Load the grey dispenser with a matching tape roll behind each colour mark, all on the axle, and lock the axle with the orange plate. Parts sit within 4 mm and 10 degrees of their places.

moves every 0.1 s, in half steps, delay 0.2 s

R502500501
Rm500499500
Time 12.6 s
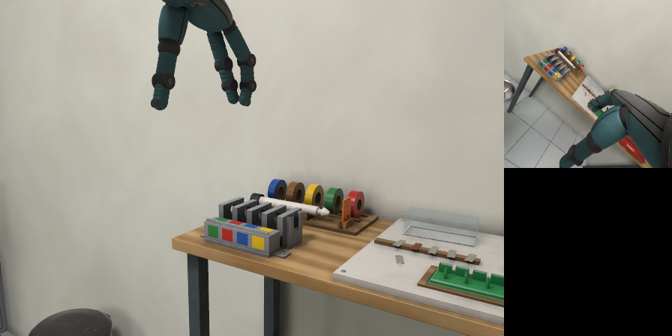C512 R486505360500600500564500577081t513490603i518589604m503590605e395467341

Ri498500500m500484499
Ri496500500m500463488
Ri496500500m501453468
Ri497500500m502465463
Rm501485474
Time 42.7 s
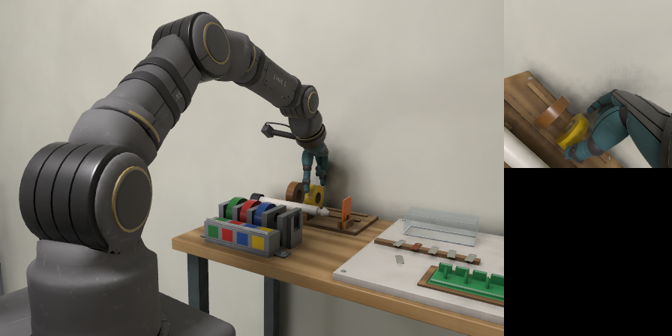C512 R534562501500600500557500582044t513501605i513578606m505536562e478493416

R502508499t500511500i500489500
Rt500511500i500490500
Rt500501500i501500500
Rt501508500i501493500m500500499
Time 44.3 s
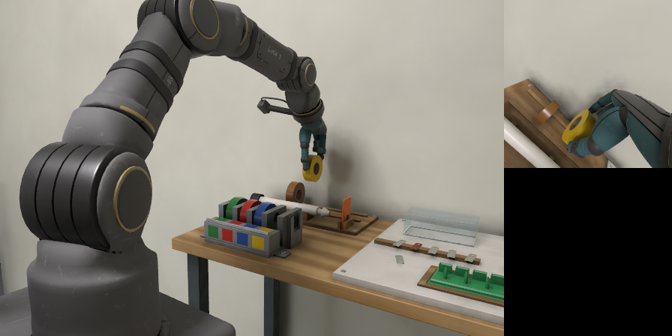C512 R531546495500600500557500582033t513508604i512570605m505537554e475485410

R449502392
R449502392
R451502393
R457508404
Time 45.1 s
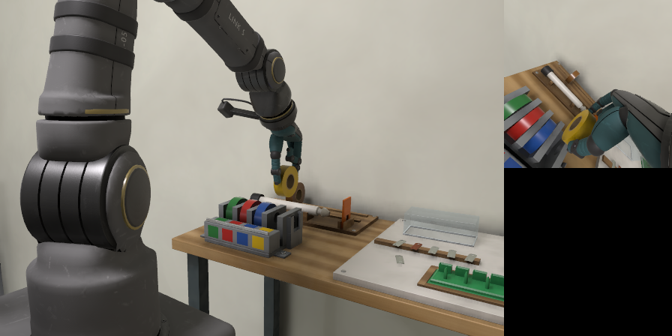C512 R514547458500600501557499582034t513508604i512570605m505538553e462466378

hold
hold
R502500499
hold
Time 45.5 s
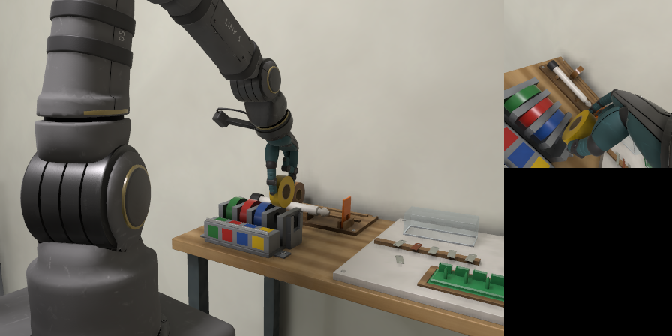C512 R512550456500600500557500582034t513508604i512570605m505538553e462466375

hold
R502506499
R501514498501498502500t500520497
R501528498
R502540499
R502550499
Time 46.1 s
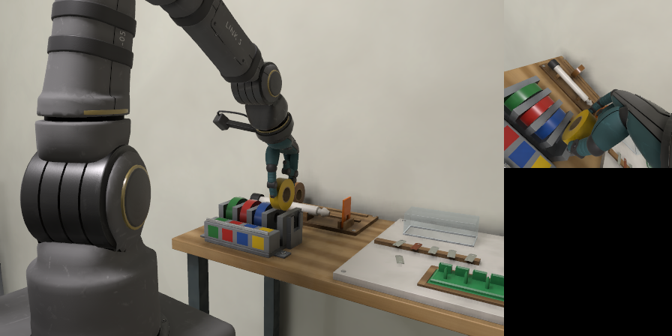C512 R512552456499600500557500582034t512508604i512570605m505538553e462466377

R500552500
R500544500
R502532499t500515499i502485499
R502518499t500505500i501495500
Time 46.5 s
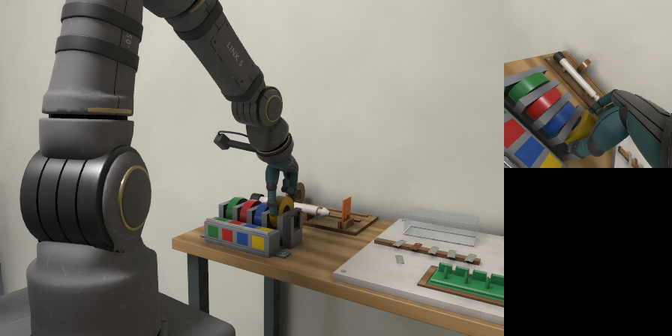C512 R512562456499600500557500582034t512508604i512570605m505538553e464467382

Rt500499500i500501500
Rt500499500i499501500
R500500500t500498500i499501500
Ri500502500
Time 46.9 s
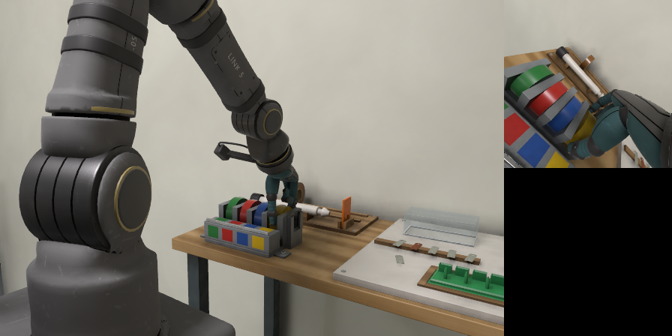C512 R512564456499600500557500582036t512506604i513572606m505538553e465467383

Rt500494500i500505500m500500501
Rt501495500i501506500m500499505
Rt501497500i501503500m500500505
R502490499m500500505
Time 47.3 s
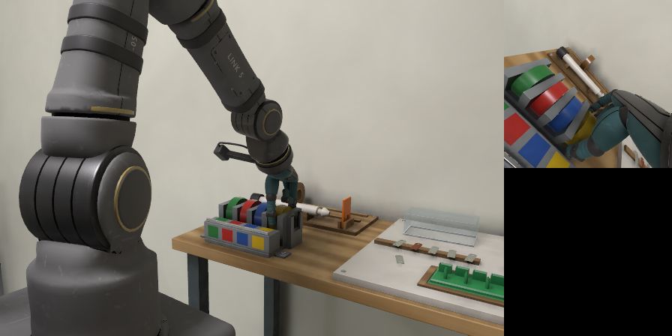C512 R512564456499600500557500582043t512501604i512577606m505537555e465467383

R502476499m500500505
R503450510
R502428522t500501500m500500503
R505436548504500499500t500507500i500495500
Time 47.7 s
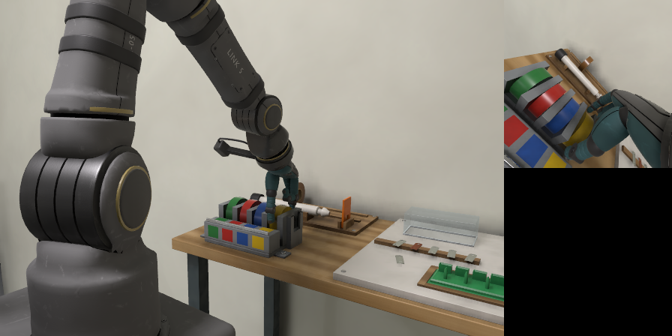C512 R512561456499600500557500582044t513501604i513578606m505537561e464467382

R507464577505500496500t500512500i500489500
R507496600510500493500t500511500i500490500e496520574
R504516611515500487500t500510500i500490500e493528587
R503526607518502484500t500507500i500495500
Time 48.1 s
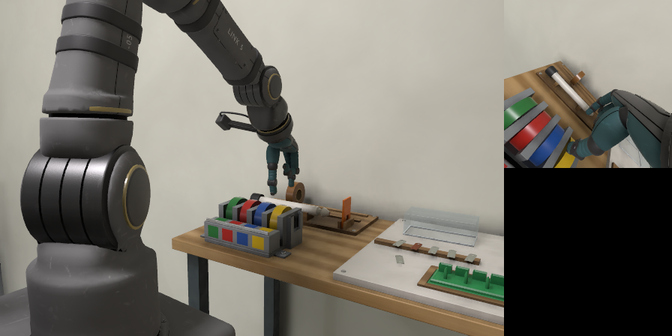C512 R513552466501600502557498582032t513509605i513570606m505537563e463467383

R504528603519502486500t500501500i500495500
R504524582516500489500t500502500
R504516559512500492500i500495499
R503510532t500499500i500499500
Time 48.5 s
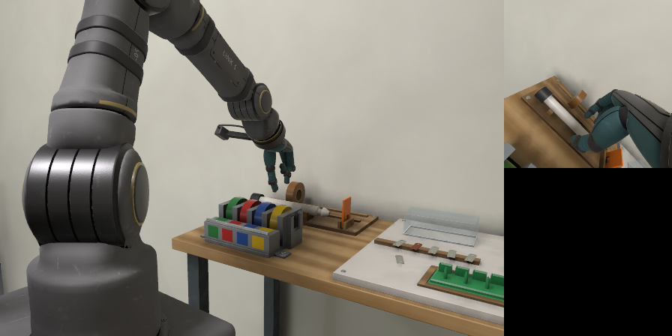C512 R514556488509599514556483581022t513515605i513562606m505537563e461475402

R502504514505500496500t500501500
hold
Rt500502500
hold
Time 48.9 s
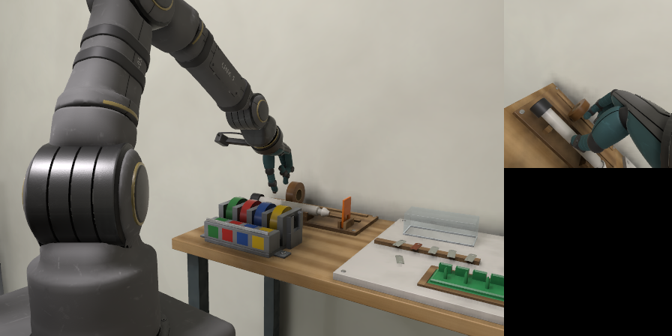C512 R514558493512598517556479580020t513516605i513561606m505537563e461477405

hold
R502506499
R502516501
R505532505
R508546506500502500500
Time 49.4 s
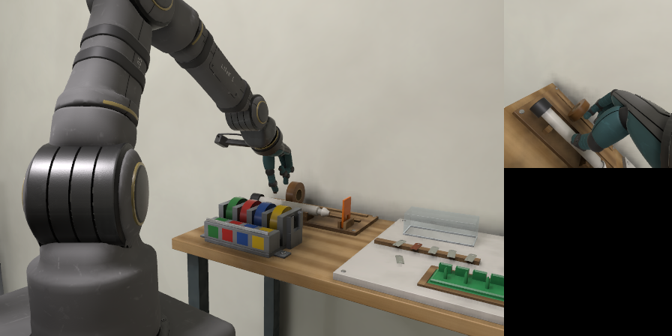C512 R514559493512598517556479580019t513518605i513561606m505537563e461477405

R508548506
R506540507t500501500i500498500
R503524503t500507500i500492500
R502512501t500512500i500487500
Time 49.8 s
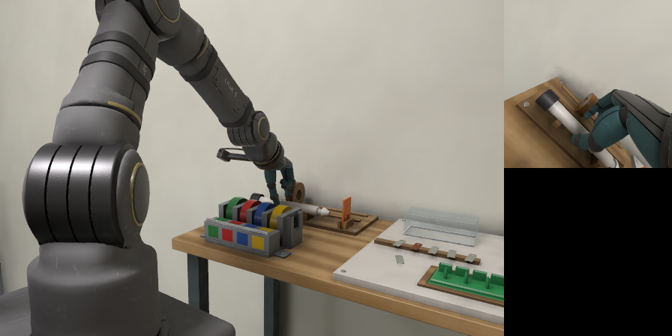C512 R515567494512598517556479580019t513518605i513561606m505537563e462481410

R502504499t500511500i500493500
Rt500504500i500495500
Rt500503499i501493498m500500499
Rt501508497i502488496m500500497
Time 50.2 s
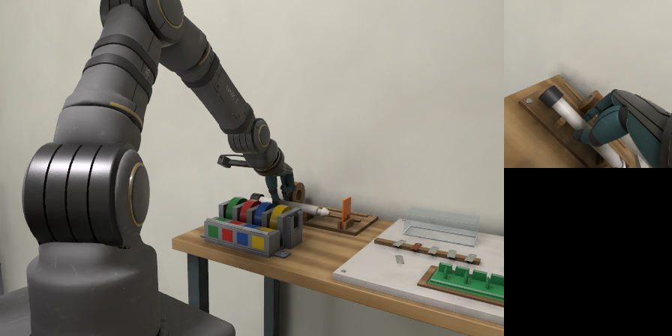C512 R515569494512598517556479580008t513525605i513554606m505537563e463482411

Rt501513495i502485494
Ri502487495m500500497
Rm500500497
R502496499t501513496
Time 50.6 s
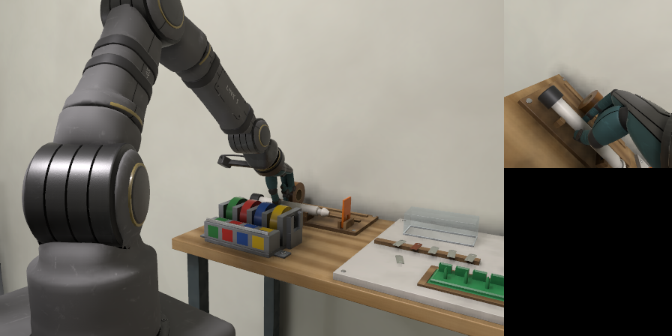C512 R515569494512598517556479580007t513524605i513551605m505537560e463482411

R499484498m500500497
R494470500499500502500
R472456506497500503500
R448454515495500504500m500500498
R418468527491500507500
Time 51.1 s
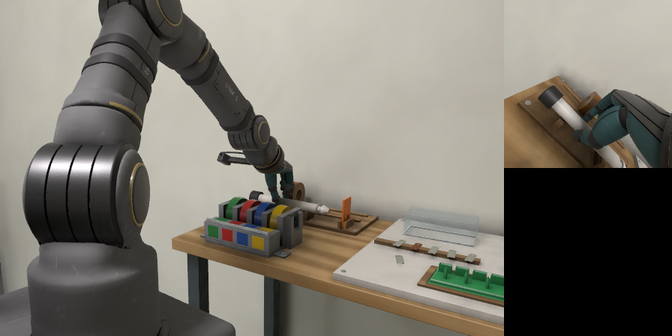C512 R514566494512598517557480580007t513524604i513551605m505537556e461480409

R400488536488500510500
R391500541486500510500m500500498
R389502540488500508500
R388502531488500508500
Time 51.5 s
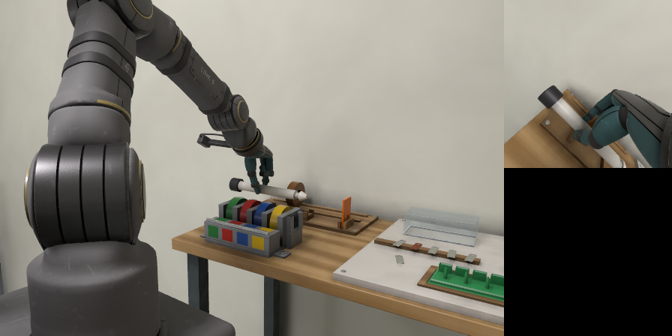C512 R501561498508599512557486581007t513524604i513551605m505537554e452481410

R389504519488500510500
R397506496490500509500
R409510472493500506500
R425510448
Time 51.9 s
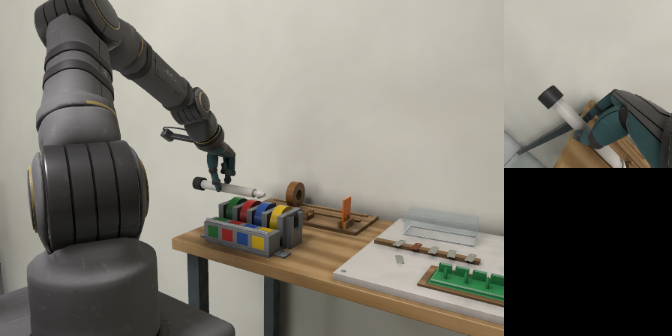C512 R480561504503600503558496582007t513524604i513551605m506537553e440485412

R443510437
R462508444498500501500
R478506460
R491502482
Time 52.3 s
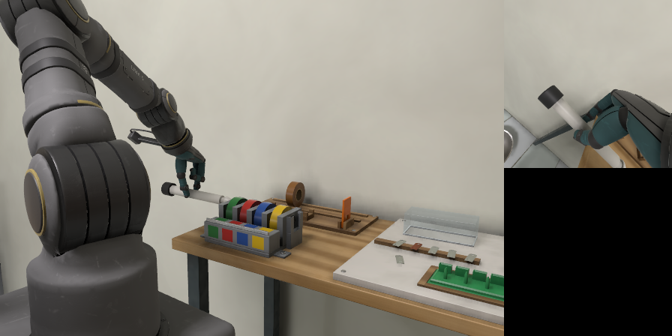C512 R465564496500600501558499582007t513524604i513551605m506537553e432483405

R498500492
hold
hold
R510498497
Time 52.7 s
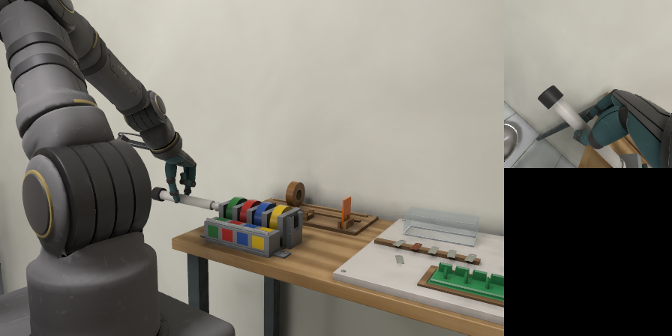C512 R461564491500600500558500582007t513524604i513551605m506537553e430481401

R519498493
R529498484
R533498478499500498500
R540498472
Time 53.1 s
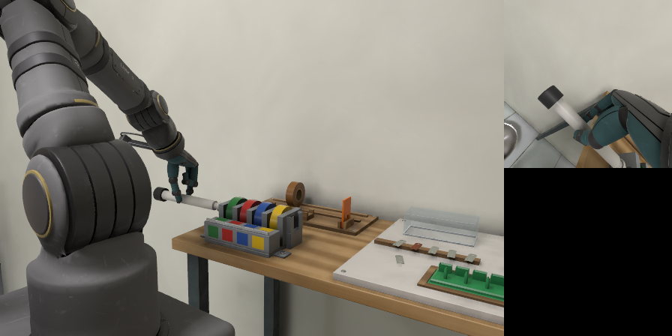C512 R464564490500600500558500582007t513524604i513551605m506537553e432480401

R545498469
R556498462
R561498458
R564498455
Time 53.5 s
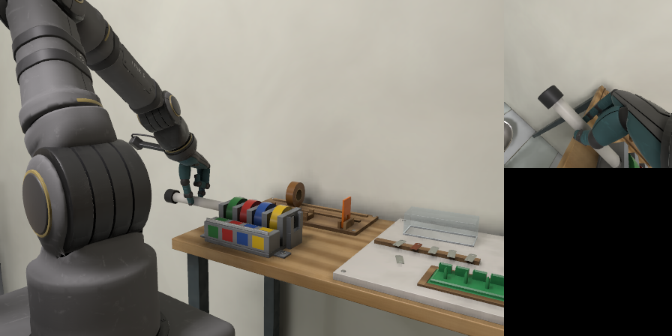C512 R472564484501600500558500582007t513524604i513551605m506537553e436477398

R561500458
R549500466
R535500476t501510497i502491497
R521498486t500503499i500497499
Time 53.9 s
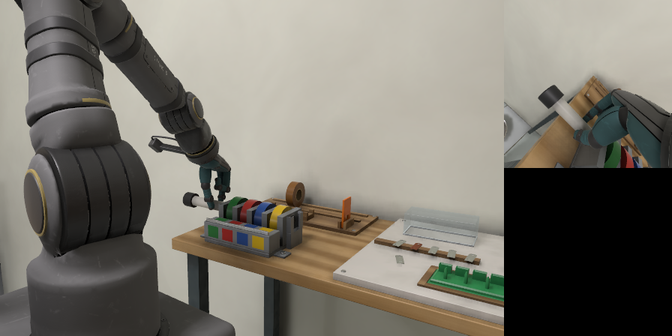C512 R482564478501600500558500582008t513524604i513551605m506537553e441474396

Rt500499500i500501500
Rt500499500
Rt500498500i500501500
Rt500498500i500502500
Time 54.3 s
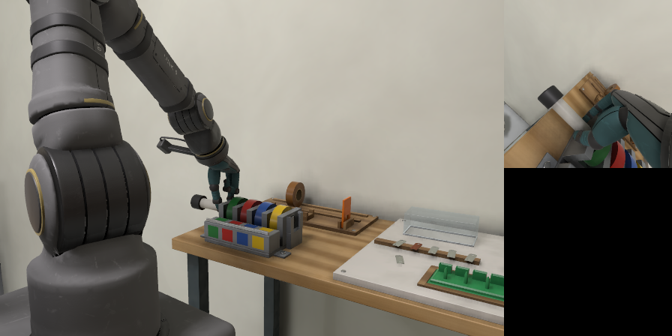C512 R485564475501600500558500582010t513522605i513553606m506537553e444472394

Rt500495500i500507500m500500501
Rt500490500i500512500m500498503
Rt500490500i500512500m500498506
R497500503m500499506
